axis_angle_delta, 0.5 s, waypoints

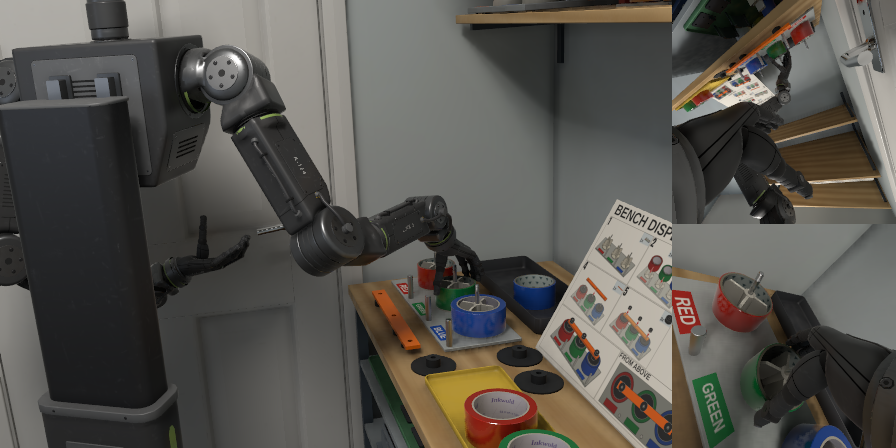R 379 -515 55, 0 0 -100, 87 -50 0, 81, tips 13 -14 102, 18 93 102, 4 94 104, -11 94 100, -23 90 84. L 251 -72 204, 28 -39 88, -1 91 41, 81, tips 13 10 103, 18 -89 104, 3 -90 105, -11 -90 102, -24 -88 86. Base. Camera -1088 -735 607, 92 29 -27, 28 -96 -7

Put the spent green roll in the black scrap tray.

right position: 0.0 0.0 0.0; gripper: 6.7; thumb: 0.0 2.0 0.5; index: 0.0 -0.9 0.3; middle: 0.0 -0.8 0.2; ring: 0.0 -0.9 0.2; little: 0.0 -0.6 0.3
left position: 0.0 0.0 0.0; rotation: -0.95 0.32 0.02 0.1; thumb: 0.0 0.0 0.0
base: 0.0 0.0 0.0
